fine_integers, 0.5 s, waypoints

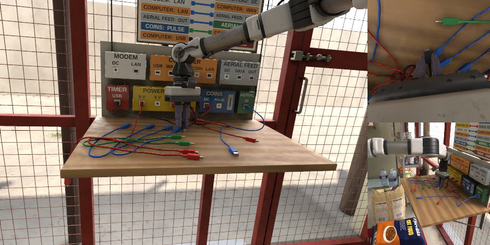R 769 -190 26, -10 4 -99, 27 96 1, 15. Base. Camera 254 361 231, 65 -71 -26, -72 -69 7
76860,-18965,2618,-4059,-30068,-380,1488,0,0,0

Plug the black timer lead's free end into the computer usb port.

78479,-17957,9112,-10587,-29245,-4106,0,3,-5,-1
